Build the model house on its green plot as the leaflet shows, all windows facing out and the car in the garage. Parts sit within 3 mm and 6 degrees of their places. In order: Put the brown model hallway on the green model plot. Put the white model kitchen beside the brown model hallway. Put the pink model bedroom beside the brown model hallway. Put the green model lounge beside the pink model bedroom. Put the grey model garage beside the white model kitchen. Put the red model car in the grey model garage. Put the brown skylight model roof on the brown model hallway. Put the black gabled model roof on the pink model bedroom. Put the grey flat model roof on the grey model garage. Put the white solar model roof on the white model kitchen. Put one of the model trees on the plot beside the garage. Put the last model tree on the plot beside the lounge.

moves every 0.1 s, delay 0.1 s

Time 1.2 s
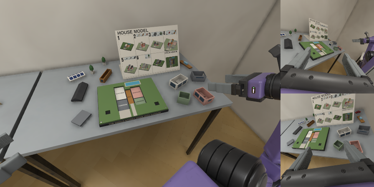C544 R565575340450549571584509553094e595628277 L425575283557507582581478446094e385585155 E463544

hold
R500498500 L500498500
R500492500e500492500 L500492500e500492500
R500484500e500484500 L500484500e500483500
R500475500e501475501 L500475500e500476500
R500468500e504469504 L500468500e499472501
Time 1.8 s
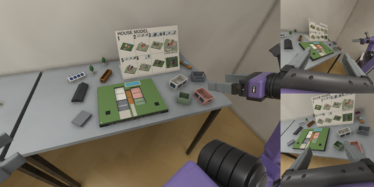C544 R565575340450549571584509553094e596628277 L425575283557507582581478446094e385584155 E463544

R500468500e504469504 L500467500e499472501
R500471500e501472502 L500471500e500473500
R500473500e500473500 L500473500e500473500
R500474500e499474499 L500474500e500474499
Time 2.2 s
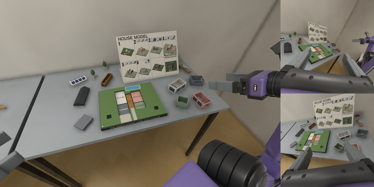C544 R565573340450550571584509553094e597627278 L425573283557507582581478446094e385584156 E463544

R500473500e500473499 L500473500e500473500
R500473500e500473500 L500473500e500473500
R500473500e500473500 L500473500e500473500
R500476500e498476498 L500476500e501474499
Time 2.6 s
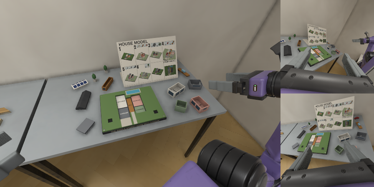C544 R565573340450550571584509553094e597627278 L425574283557507582581478446094e385584156 E463544

R500482500e495481495 L500482500e501477499
hold
hold
hold
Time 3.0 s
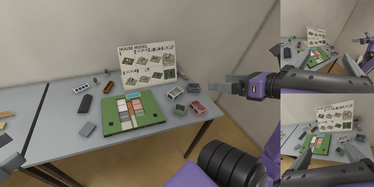C544 R565575340450549571584509553094e595628277 L425575283557507582581478446094e385584155 E463544

R500499500 L500499500
hold
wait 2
B502500494
B508500479
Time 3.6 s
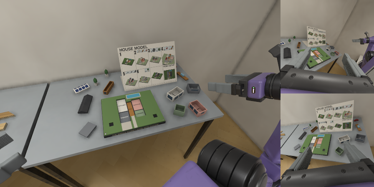C544 R565575340450549571584509553094e595628277 L425575283557507582581478446094e385585155 E463544

L500500501 B515499460
R500500502 L500501503 B520499445
L500501504 B523499437
B525499434
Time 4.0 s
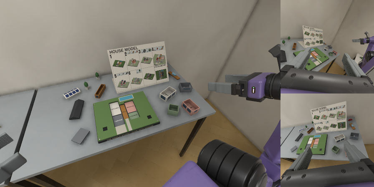C544 R565575340450549571584509553094e595628278 L425575283557507582581478446094e385585156 E463544

R502500499 B524499436
B520499446
B514499462
R500499499 B507500481
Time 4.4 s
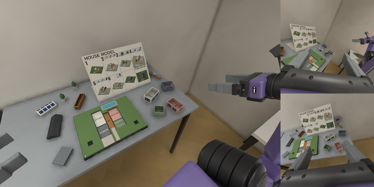C544 R565575340450550571584509553094e596628277 L425575283557507582581478446094e385584155 E463544

L500499497 B507500492
R499499498 B516500491
B531499481
B545499472
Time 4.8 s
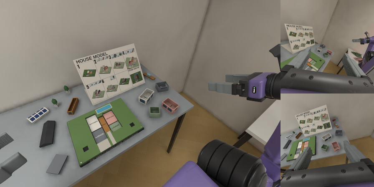C544 R565575341450549571584509553094e594628279 L424575283557507582581479446094e384585157 E463544

R497502507 B556498466
B561498463
L501500501 B561498462
B557498466
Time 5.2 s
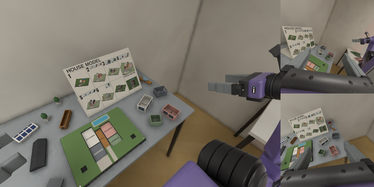C544 R565575340450550571584509553094e596628277 L425575283557507582581478446094e385584155 E463544

B550498470
B538499477
L501499498 B524499487
R501499496
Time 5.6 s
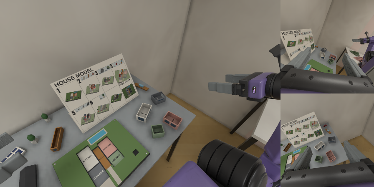C544 R565575340450550571584509553094e596628276 L425576283557507582581478446094e386584154 E463544

R502498495
hold
hold
hold
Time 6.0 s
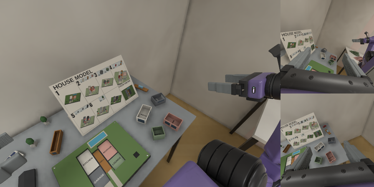C544 R564575340450549571584509553094e595628278 L425575283557507582581478446094e384585156 E463544

hold
hold
hold
E504501
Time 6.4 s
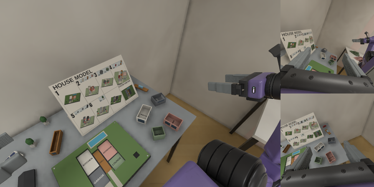C544 R565575340450550571584509553094e596628277 L425575283557507582581478446094e385584155 E463544

E524507
E555517
E588527
E609533
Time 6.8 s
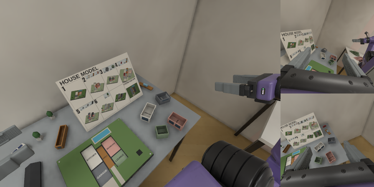C546 R573575335456550575588509546094e599628269 L429575289563507577577478440094e379584164 E468546

E610533
E591527
E557517
hold
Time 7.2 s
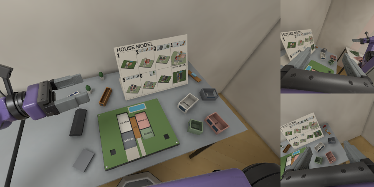C553 R610572294492549587599509504094e605625224 L460572313590507543544478413094e362582222 E493553

hold
hold
hold
hold
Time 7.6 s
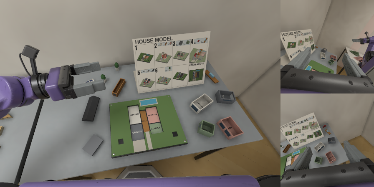C555 R615572282500550587599509494094e604625213 L468572317594507534535478409094e362581235 E499555

hold
R501502502499499499484 L500502501501500501460
R501504504498498497500 L500504503503500503460
R503509508496496493500 L500509506507500507460
R505514513494494489500 L500513509510500510500
R506519518492491486500 L500517512513501514500
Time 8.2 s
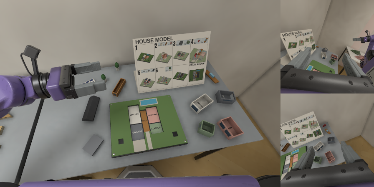C555 R616573284500551586600506496078e604624213 L468573317593509534535482408094e362580236 E499555

R507523521491489484500 L500520514515502516500
R506525524490487483500 L500522515516502518485
R505526526490487482500 L500523516517503518500
R503525528490486482500 L499523516517503519500
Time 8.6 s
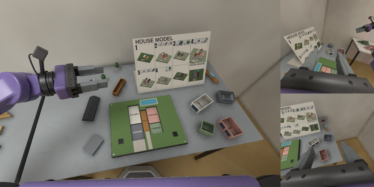C555 R618579290500559581599490507078e605622210 L468579321592518535535502406051e362576240 E499555

R500525529490485483500 L499523516517504519500
R497525530490485483500 L499523516516504519500
R494525530490485484500 L499523516516505518500
R491525530490484484500 L499523516516506518500
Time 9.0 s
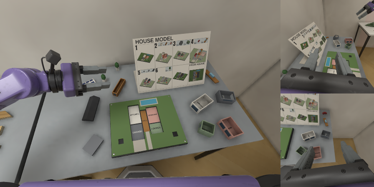C555 R618588299500568573593473525078e609617208 L468586326588531536528527408050e362571245 E499555

R488525529490484485500 L499523515516507518500
R484525527490483485500 L499523515515507519500
R482525526490483485500 L499523515515507519500
R480524523489482486500 L498523516515508519500
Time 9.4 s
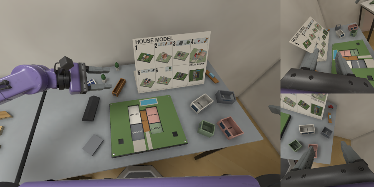C555 R615596309500576565581462545078e614610210 L468594331583542536514547413050e364565251 E499555

R478524521489482487500 L498523515515509519500
R476524518490481488500 L498523515514509519500
R475525516490481488500 L499522515514510518500
R474525512490481489500 L498522516513510518500
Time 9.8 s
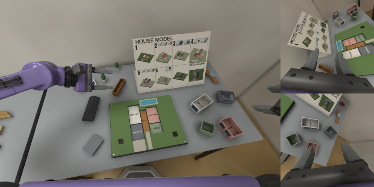C555 R608604316500583555563457564078e621602215 L467601336577553536495562422050e366560257 E499555

R474524510490480489500 L498522515513511518500
R474524508490480490500 L498522515513511519500
R475524507490480490500 L498522515512512519500e513490521
R477524508489480491500 L498522515512512519500
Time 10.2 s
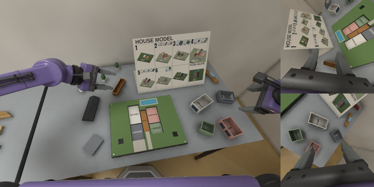C555 R600612320500589546542458581078e625595222 L467609341570562536472569434050e370555264 E499555

R479524509489479492500 L498522515511512518500
R482524511489479492500 L498522515511513518500
R483524513490479493500 L498522516511513518500
R485524515490479493500 L498522515510514518500
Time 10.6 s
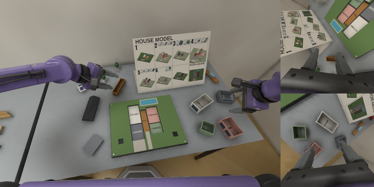C555 R592619323500594534518466592078e629587231 L466616346561571536450569448050e375552271 E499555

R486524517490478494500 L498522515510514519500
R487523518490478495500 L498522515509515519500
R488523519490478496500 L498521515509515518500e518498521
R488523520490478496500 L498521515508516518500
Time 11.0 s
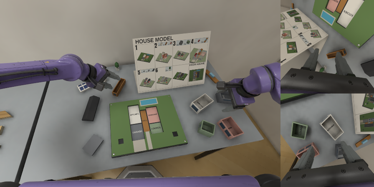C555 R588627328500597523492477597078e630579243 L466623351551579535429561465050e381550278 E499555

R488523520490478497500 L497521515507516518500
R487523520490478497500 L497521515507516518500
R488523519490478498500 L498521515506516518500
R489521518491479499500 L498521515506516518500
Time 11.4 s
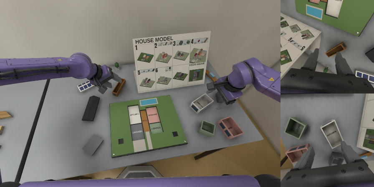C555 R584635334500599512468489594078e628571257 L465630356541585534413548484050e387550284 E499555

R490519516492482500500 L498521515505517518500
R492514512494486500500 L497521514505517518500
R494509508496490500500 L497521514504518517500e520508518
L497521514503518517500e521509518
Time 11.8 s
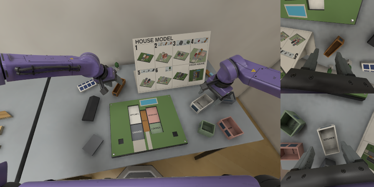C555 R581641340500600502448499586078e623566269 L464637361529590532405530504050e394550291 E499555

L498520515503517517500e521510517
R500501500 L498518514502516516500
L499516512502515514500
L499512509501511511500
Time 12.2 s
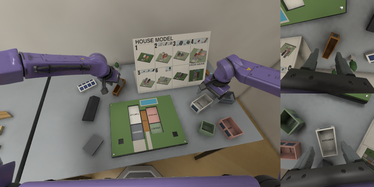C555 R580643341500600500444500583078e622566272 L463644365518594531403511523050e401553296 E499555

L499509506501508508500
hold
L499502501
hold
